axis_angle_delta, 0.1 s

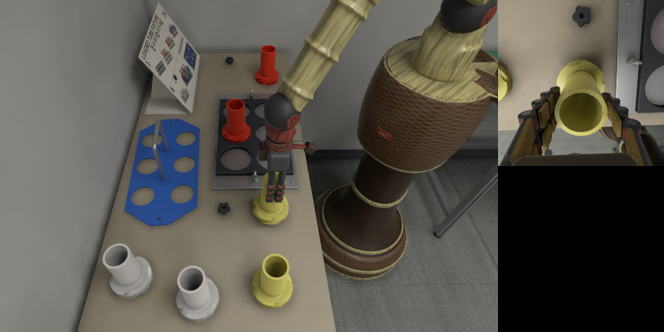R 658 -47 146, 1 0 -100, -60 -80 0, 64. Base. Camera 1051 338 895, -40 -50 -77, -79 61 1

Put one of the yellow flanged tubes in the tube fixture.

position: -0.5 -2.1 4.2; rotation: 0.14 0.96 -0.26 0.2; gripper: 5.5
